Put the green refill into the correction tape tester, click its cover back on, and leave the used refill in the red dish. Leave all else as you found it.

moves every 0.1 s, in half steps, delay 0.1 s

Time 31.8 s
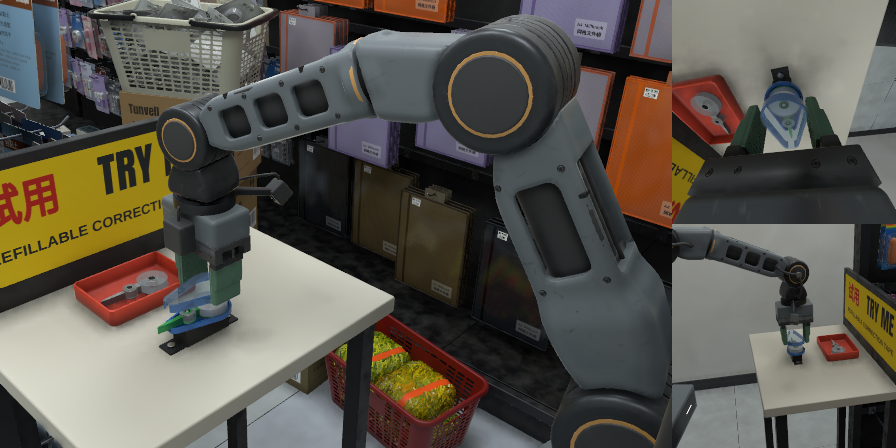C527 R464611428500600500574500433051e534534387

R500520500
R500518500
R500516500
R500514500
R500514500
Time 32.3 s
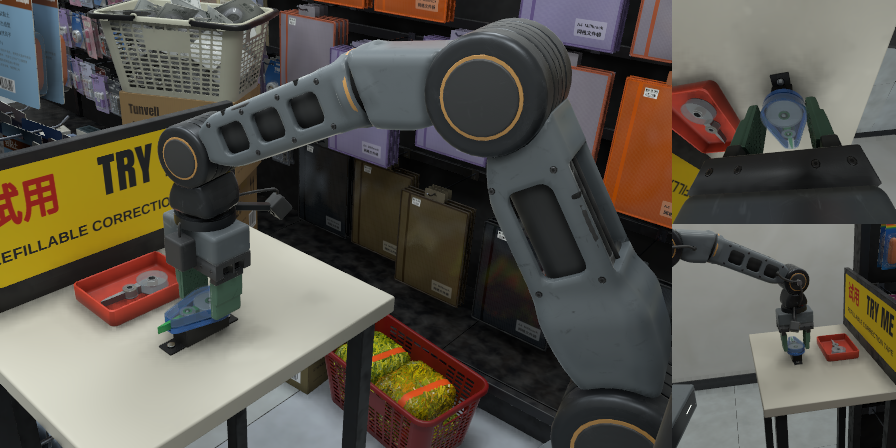C527 R464616428500600500575500434051e532534388

R500516500
R500522500
R500526500
R500526500500500500500
hold
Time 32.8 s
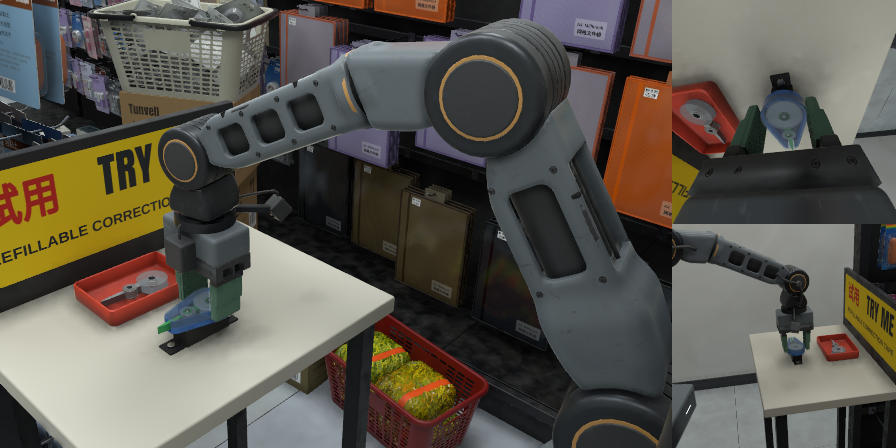C527 R464616428500600500575500434051e532535388

hold
R500518500
R500510500
R500504500
R500498500
R500496500
hold
